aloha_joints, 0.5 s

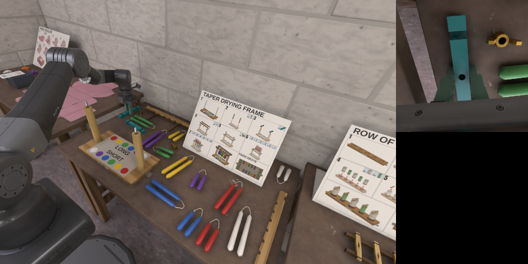R joints -34 81 29 0 71 35, 709 358 15, -1 0 -100, -1 -100 1, 19. Torso joints 448. Base. Camera 88 -502 649, 69 39 -61, 55 -83 8
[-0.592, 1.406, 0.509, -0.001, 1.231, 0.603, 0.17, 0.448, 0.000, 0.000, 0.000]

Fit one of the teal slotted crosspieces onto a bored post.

[-0.603, 1.187, 0.756, -0.001, 1.203, 0.613, 0.00, 0.448, 0.000, 0.000, 0.000]
